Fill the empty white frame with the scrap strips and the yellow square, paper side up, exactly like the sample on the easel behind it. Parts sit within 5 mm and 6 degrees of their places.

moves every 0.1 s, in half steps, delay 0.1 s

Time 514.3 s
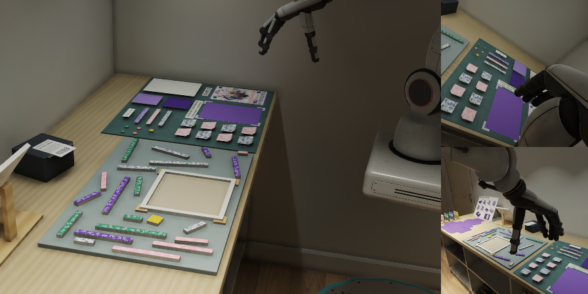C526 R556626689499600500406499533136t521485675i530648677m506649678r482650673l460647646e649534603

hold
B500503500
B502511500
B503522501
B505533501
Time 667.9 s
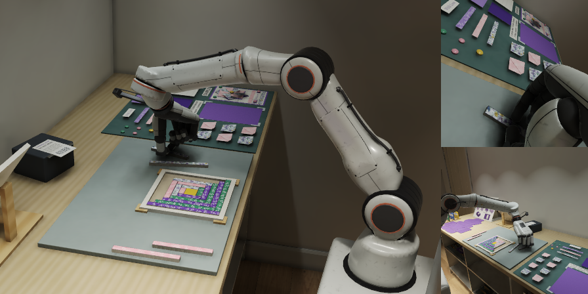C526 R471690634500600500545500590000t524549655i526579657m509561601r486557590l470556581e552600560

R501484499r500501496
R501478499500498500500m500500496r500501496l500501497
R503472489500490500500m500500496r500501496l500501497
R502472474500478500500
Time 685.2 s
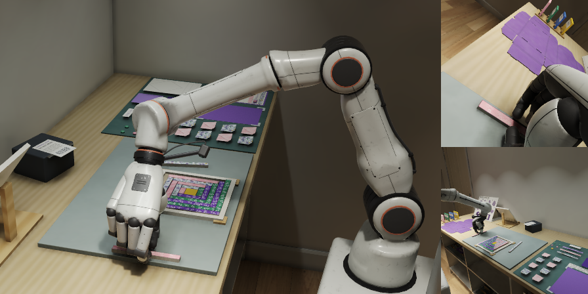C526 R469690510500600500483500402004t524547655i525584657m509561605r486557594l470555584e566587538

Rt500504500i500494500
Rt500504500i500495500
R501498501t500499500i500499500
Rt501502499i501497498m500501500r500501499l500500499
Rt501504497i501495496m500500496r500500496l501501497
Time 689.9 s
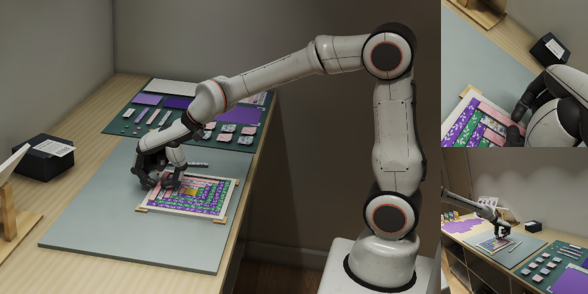C526 R468687578500600500402500519001t524549655i526579656m509564589r486560580l469559573e589580542

R501502499
hold
R503502500
hold
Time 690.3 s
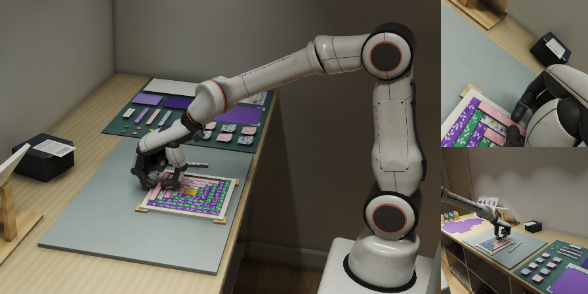C526 R468687578500600500402500519001t524549655i526579656m509564589r486560580l469559573e589580542

hold
Rt500506497i501496498r500501499
R501500499t500502499i500498499
Rt500499500i500501500r500499500
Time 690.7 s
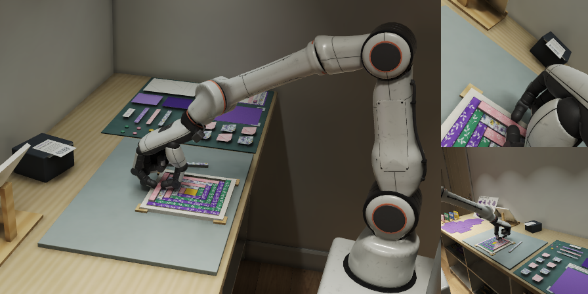C526 R468688578500600500402500519001t524549655i526579657m509564589r486560580l469559573e589580542

R501496499t500498500i500501500r500499500
R501490501t501497500i500502500
R501486501t500495500i499506500m500499503r500499502l500499502
R501482501t500492500i499511500m500499508r500499505l501497504
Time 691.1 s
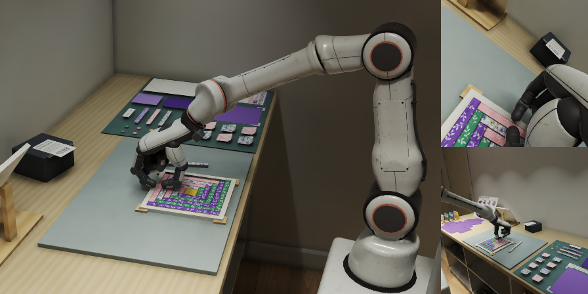C526 R468687578500600500402500519004t524547655i526581657m509564589r486559580l469559573e589580542

R501478501500502500500t500495500i499509500m500497510r500499505l501497507
R503474511500510500500m500499510r500499509l501499505
R506472523500522500500m500500508r500499507l500500503
R511478535500534500500r500499506l500500502
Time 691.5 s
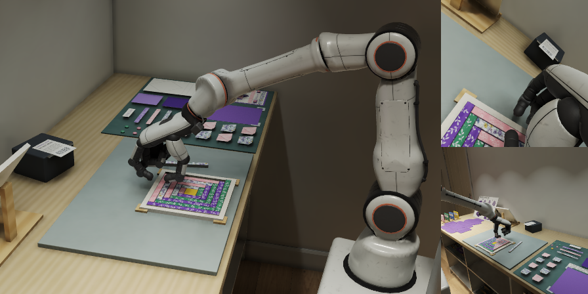C526 R468682580500600500403500524014t524541655i525591657m509561601r486557588l469556579e591579541

R514484544500544500500l500500502
R514492546501548499500m499500501r500500503l501500502
R515496551503552500500l501500502
R517498552504554499500m500500501l501500502
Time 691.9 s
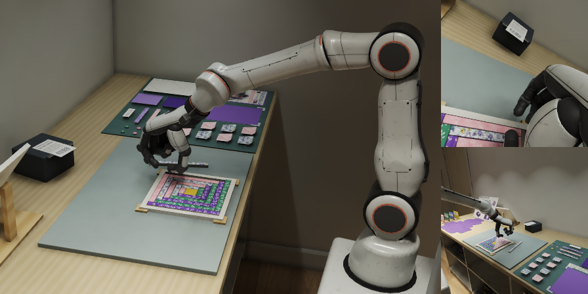C526 R471679589500600499416500554014t524541655i525591657m509562605r486557593l469556582e592579541

R515502559504560499500l500500502
R515506565504564499500
R518512565501566499500l500499501
R520516566501568499500
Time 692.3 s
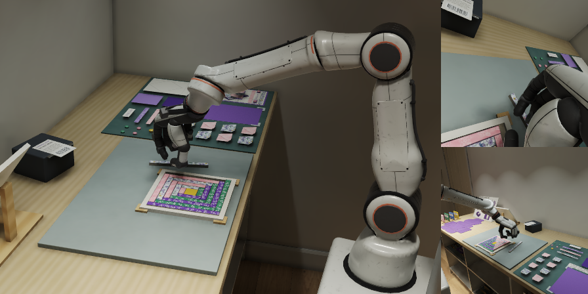C526 R474680601499600499448501585014t524541655i525591657m509562605r486557594l469556584e588580542

R517520561504562499500
R514522552504552499500
R511522538503540497500
R509522525503526497500
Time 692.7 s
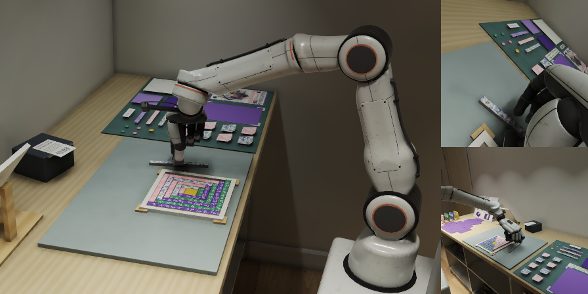C526 R477685614499600499489501599014t524541655i525591657m509562605r486557594l469555584e578583546

R506514511503512497500
R503504503501504499500
hold
hold
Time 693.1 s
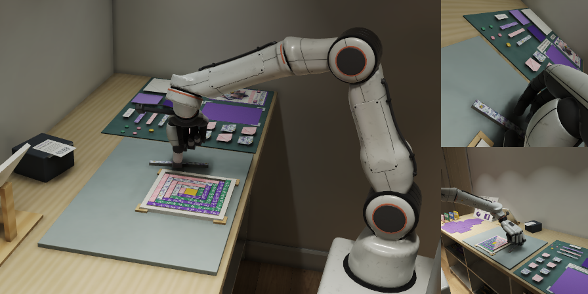C526 R478687616500600500498500600014t524541655i525591657m509562605r486557594l469555584e573585548

R503502500t500505500i500495500
R500506500
R500510500i501495500
R500510500t500503500i501494500
R503506500
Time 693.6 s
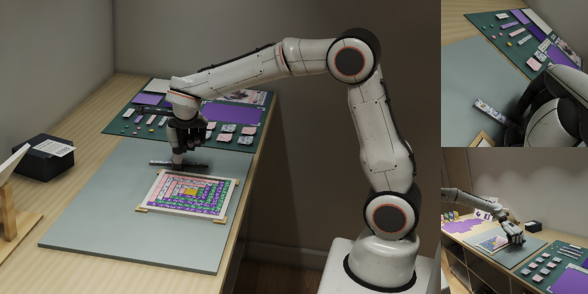C526 R478689616500600500497500600007t525546655i525587657m509562605r486557594l469555584e573585548

R503502500t500502500i500495500
Rt500503500i500494500
R503498500t500503500
Rt500504500i500500499
